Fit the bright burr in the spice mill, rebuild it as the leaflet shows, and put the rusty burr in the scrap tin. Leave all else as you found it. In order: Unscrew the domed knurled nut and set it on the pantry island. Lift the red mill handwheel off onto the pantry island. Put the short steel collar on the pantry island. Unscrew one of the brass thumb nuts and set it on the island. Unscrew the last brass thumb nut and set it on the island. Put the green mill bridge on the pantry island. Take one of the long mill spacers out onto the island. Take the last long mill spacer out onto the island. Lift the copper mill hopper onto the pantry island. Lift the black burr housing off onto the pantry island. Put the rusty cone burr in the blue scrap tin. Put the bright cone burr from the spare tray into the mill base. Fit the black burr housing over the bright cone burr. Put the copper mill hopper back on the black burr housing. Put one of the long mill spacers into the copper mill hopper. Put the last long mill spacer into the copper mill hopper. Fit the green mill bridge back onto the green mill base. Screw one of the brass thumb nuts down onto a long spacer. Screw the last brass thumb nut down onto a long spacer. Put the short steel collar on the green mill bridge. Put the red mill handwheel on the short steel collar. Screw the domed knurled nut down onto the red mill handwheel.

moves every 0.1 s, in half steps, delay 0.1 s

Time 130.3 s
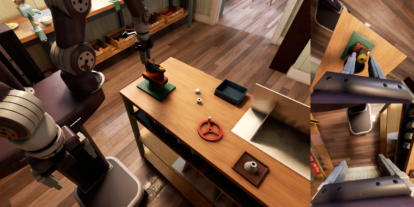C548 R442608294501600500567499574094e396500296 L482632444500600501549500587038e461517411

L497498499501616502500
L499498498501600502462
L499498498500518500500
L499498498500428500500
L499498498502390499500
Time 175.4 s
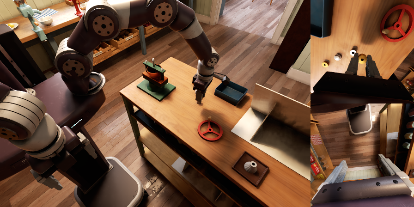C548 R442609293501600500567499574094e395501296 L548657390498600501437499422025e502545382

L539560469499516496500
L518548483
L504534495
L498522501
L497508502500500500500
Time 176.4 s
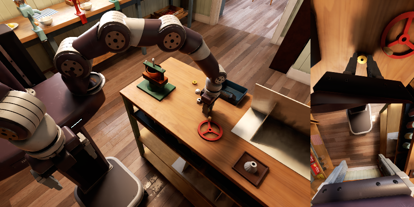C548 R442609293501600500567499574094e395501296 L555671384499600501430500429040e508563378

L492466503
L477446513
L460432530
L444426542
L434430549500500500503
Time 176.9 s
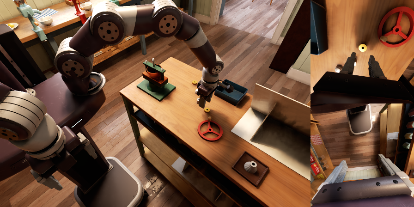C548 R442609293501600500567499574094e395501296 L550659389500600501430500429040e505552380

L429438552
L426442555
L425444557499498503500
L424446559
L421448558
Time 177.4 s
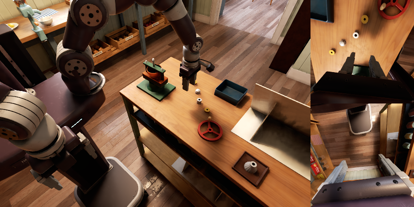C548 R442609293501600500567499574094e395501296 L531643403501600500430501428043e492532388

L421448558
L423450557
L421452558
L422452560501498502500
L422452560
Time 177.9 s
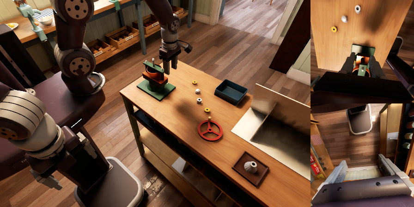C548 R442609293501600500567499574094e395501296 L510630419501600500430501428043e475519395

L423456557
L428462554
L446476541
L465488526
L482496512
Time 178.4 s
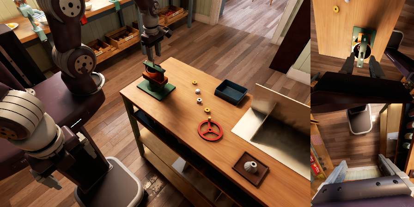C548 R442608294501600500567499574094e395501296 L493621433501600500431501428043e461511399

hold
hold
hold
L498518497501498502500
L501538497
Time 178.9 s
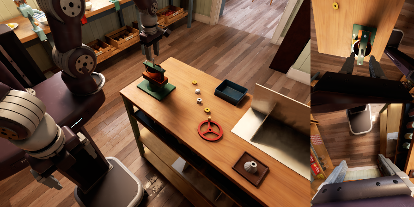C548 R442608293501600500567499574094e395501296 L492621434500600500431500428043e460511399

L502554499500500500500
L500560500
L497546499
L496526498
L498512497
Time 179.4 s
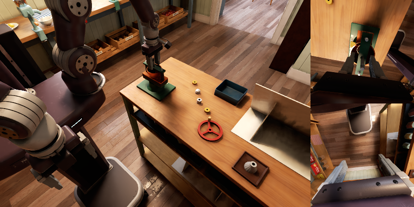C548 R442608294501600500567499574094e395501296 L492635434499600500431500427043e466519405

hold
hold
L500498500500500500460
L500498500500500500460
L499500498500500500475
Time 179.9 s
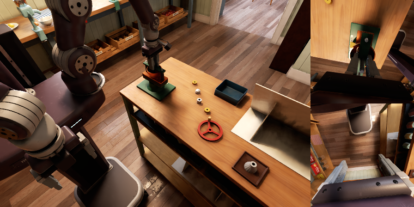C548 R442608293501600500567499574094e395501296 L492636434499600500431500427025e467520406

hold
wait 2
L499484498
L499466498
L497438499
L496418498
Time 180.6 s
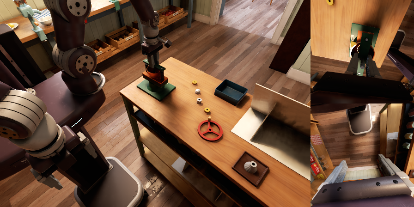C548 R442609294501600500567500574094e395501296 L492631434500600500431500427026e465518404

L498412497
L501418494500502500500
L512444489500510500500
L527476482498522501500
L545510470498536501500
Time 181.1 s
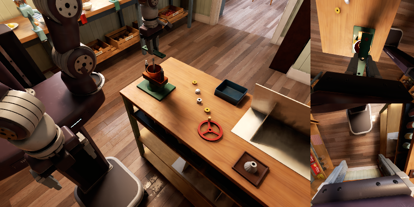C548 R442608293501600500567499574094e395501296 L494612432500600501427500431026e458508396

L560536460500546500500
L565552457500550500500
L564562455499550498500
L561570454499552498500
L557574459501552497500
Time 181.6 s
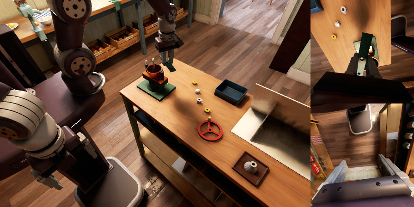C548 R442608293501600500567499574094e395501296 L511626422499600500405499470026e471515396

L550580464501550497500
L544584468499550498500
L535590474499552498500
L527594479501550497500
L519596485501540497500
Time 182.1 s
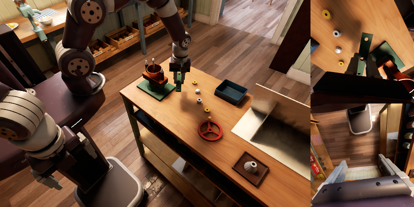C548 R442609293501600500567499574094e395501296 L523650413499600500402499518026e488532396

L512592489501528497500
L504576495499516498500
L499554498
L497534499
L496518501
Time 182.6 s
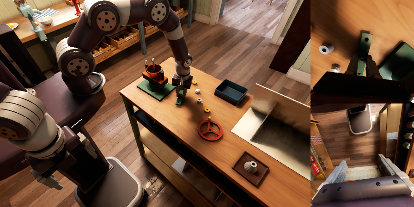C548 R442609293501600500567499574094e395501296 L526671411499600500407499536026e496551398

L496506501
L497500499
hold
hold
L497496499500500500516
L497494499
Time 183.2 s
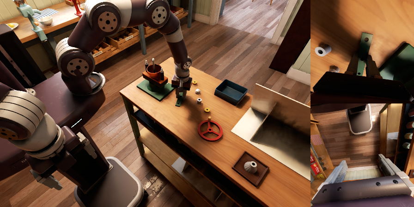C548 R442609293501600500567499574094e395501296 L526673412500600500407500536026e497553398

L497482499
L497464499
L497434499
L496408501500498500500
L491396504500490500500
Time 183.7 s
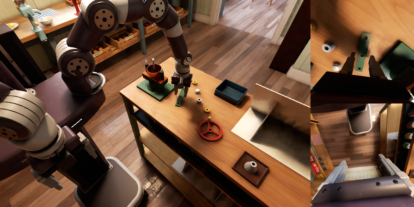C548 R442609293501600500567500574094e395501296 L526662412500600500407500535042e493541397

L484392508500480500500
L475394517498470501500
L465398523498460501490
L454406531499456503500
L442416539499456503500
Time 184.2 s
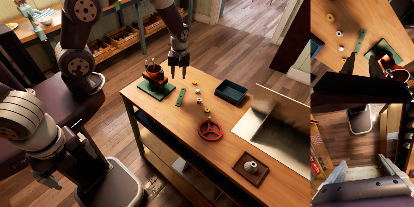C548 R442609293501600500567500574094e395501296 L521636415501600500401501514037e482524395

L431430548499456503500
L421444555499456503500
L415460560500456500500
L411472562500454500500
L411488562501454502500
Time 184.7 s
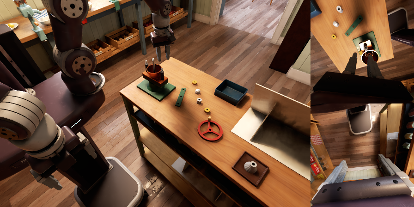C548 R442609293501600500567499574094e395501296 L502619429501600500404501473032e465512397

L415506560501456502500
L430530547499456503500
L450548533499456503500
L472550519501466502500
L488540508503476501500
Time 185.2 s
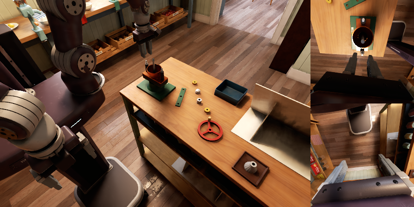C548 R442608294501600500567499574094e395501296 L482625443500600499425500433032e458515407

L496522501503486501500
hold
hold
hold
L501512497
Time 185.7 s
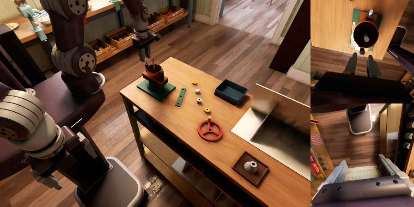C548 R442608293501600500567499574094e395501296 L481629444500600500431500427032e458516408

L502528499
L502540499
L499542498
L498532497
L499518498
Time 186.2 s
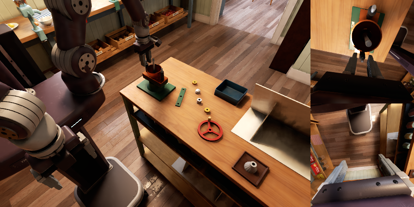C548 R442608294501600500567499574094e395501296 L482638444500600500431500427032e461521412

L499508498
L499504498
hold
hold
L499498498500500500468
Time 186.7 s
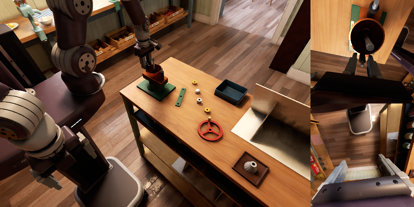C548 R442608293501600500567499574094e395501296 L482641444500600500431500427032e462524414

hold
hold
hold
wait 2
L498482497
L498464497
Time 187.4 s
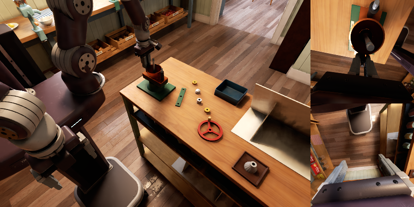C548 R442608294501600500567499574094e395501296 L482640444500600500431500427017e461523413

L499438498
L499418498
L498410497
L501414497
L515434497498502501500
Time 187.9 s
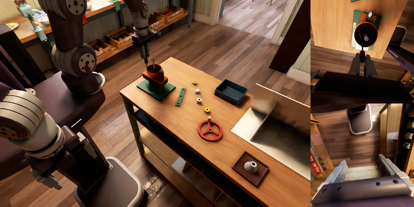C548 R442608293501600500567499574094e395501296 L482624444500600501431501427017e457513405

L531460496498504501500
L554494495500508500500
L573524494500510500500
L581544491500510500500
L583556490501510497500
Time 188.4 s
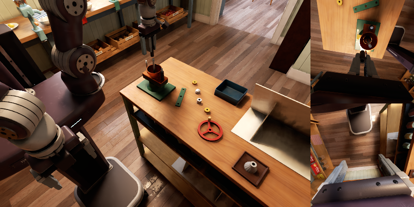C548 R442608294501600500567499574094e395501296 L493617443499600500427499431017e461512403

L581562491501510497500
L578564491501510497500
L575568490501510497500
L575570490501510497500
L575572493501510497500
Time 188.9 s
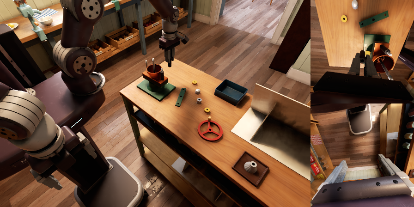C548 R442608293501600500567499574094e395501296 L517637441498600500421498439017e482532409

L572572493502510496500
L565576493502508496500
L554578495501506497500
L534570497
L513554498
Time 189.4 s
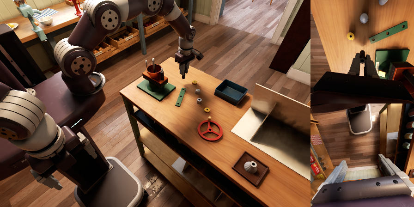C548 R442609293501600500567499574094e395501296 L534656439499600500417499445017e492550411

L502534499
L497518499
L497508499
hold
hold
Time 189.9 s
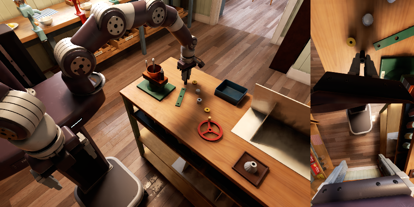C548 R442608293501600500567499574094e395501296 L536665439500600500416500445017e495558411

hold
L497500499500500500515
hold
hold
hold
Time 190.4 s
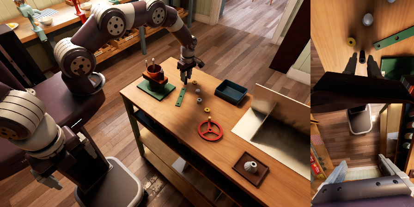C548 R442609293501600500567499574094e395501296 L536665439499600500416499445032e495559411

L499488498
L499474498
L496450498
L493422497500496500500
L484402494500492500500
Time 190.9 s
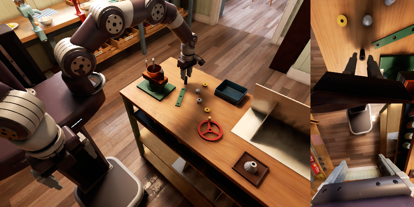C548 R442609293501600500567499574094e395501296 L536659439500600500416500445032e494554410

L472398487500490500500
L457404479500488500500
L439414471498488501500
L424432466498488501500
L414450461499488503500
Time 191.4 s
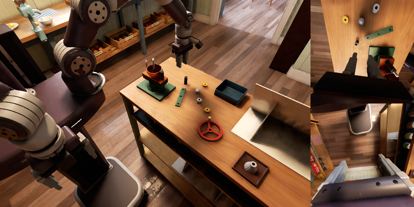C548 R442609293501600500567500574094e395501296 L527634434501600501422501438032e484530405

L409468458499488503500
L413484460498486501500
L433498468497488502500
L461512481498492504500
L482516491499494503500
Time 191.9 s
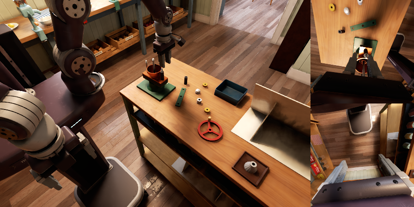C548 R442608293501600500567499574094e395501296 L505627425501600501429501429032e470516397

L493508497
L496500498
hold
hold
hold
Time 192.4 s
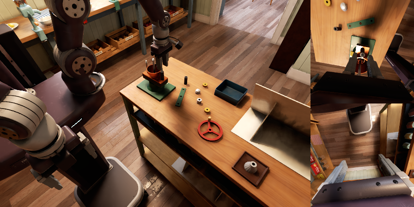C548 R442609293501600500567499574094e395501296 L503629424500600500431500427032e470516398

L497514499
L496530501
L496540501
L497542499
L499532498
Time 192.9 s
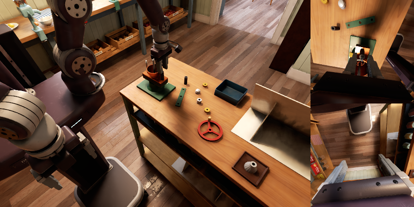C548 R442608293501600500567499574094e395501296 L502635424499600500431500427032e472520400

L499518498
L496508498
L497502499
L499500498
hold
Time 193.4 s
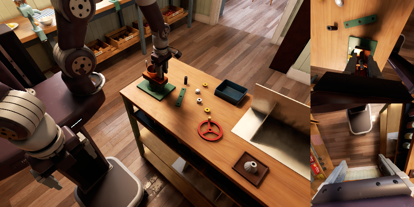C548 R442609293501600500567499574094e395501296 L502641424499600500431500427032e474523402

hold
L499498498499500498468
hold
L497498499
hold
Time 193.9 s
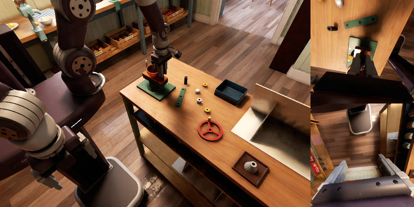C548 R442609293501600500567499574094e395501296 L502641424500600500431500427017e474523402

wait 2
L499480498
L499458498
L497432499
L496414498
L498412497
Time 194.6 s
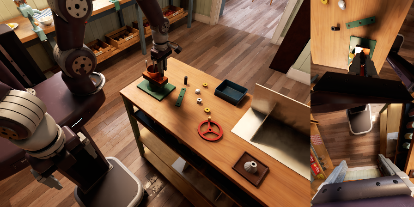C548 R442609294501600500567499574094e395501296 L502633424501600500431500427017e470518399

L501426494499502503500
L513458484499508503500
L529492471500516500500
L545526455500524500500
L556550440500530500500
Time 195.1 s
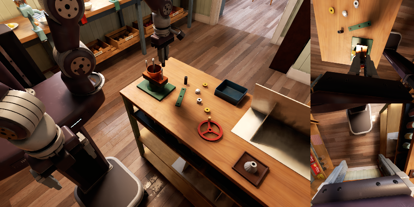C548 R442608294501600500567499574094e395501296 L505618420500600500427500432017e466511392

L562562434499534498500
L561568433499536498500
L559568434499536498500
L559568437499534498500
L557570438498534497500
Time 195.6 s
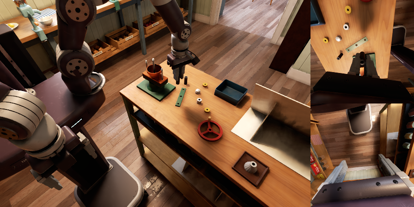C548 R442609293501600500567499574094e395501296 L522635404498600500409499458017e483522388

L557572438499534496500
L554574440501528497500
L546574447499520498500
L531566464
L515552483
